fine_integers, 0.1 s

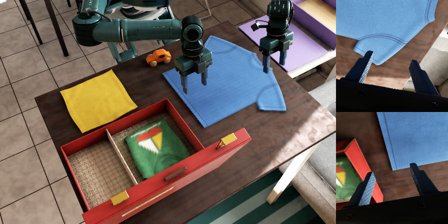R 534 -135 127, 22 -2 -98, 4 100 -1, 64. L 601 172 106, 28 -1 -96, 3 100 0, 67. Base. Camera 1060 -591 924, -49 32 -81, 55 83 0
53369,-13494,12702,566,29201,-265,6376,60056,17230,10590,469,28567,-92,6666,0,0,0

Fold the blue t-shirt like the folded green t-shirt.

55855,-13263,10686,698,28644,-185,5679,62952,15756,9463,576,27862,-154,5955,-12,3,0
